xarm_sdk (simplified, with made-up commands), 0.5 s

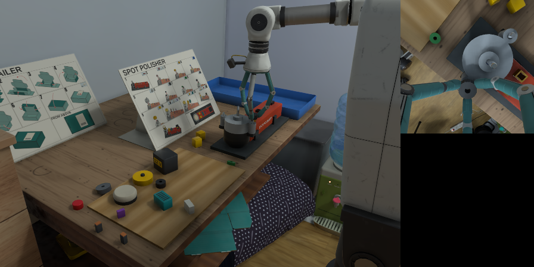R 439 -437 888, 0 0 -100, 22 -98 0, 23, tips 0 -17 199, 16 9 199, -15 9 199. Base. Camera -3 468 1297, 53 -73 -44, -81 -59 0
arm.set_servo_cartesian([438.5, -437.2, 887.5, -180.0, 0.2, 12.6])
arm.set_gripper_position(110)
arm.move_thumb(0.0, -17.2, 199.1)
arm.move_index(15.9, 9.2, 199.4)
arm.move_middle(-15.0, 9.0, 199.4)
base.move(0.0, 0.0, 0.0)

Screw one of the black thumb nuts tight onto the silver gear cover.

arm.set_servo_cartesian([437.9, -435.7, 878.5, -179.9, 0.2, 12.6])
arm.set_gripper_position(37)
arm.move_thumb(0.0, -6.3, 196.1)
arm.move_index(1.8, 0.3, 194.4)
arm.move_middle(-1.0, 0.1, 194.4)
base.move(0.1, -0.1, 0.0)
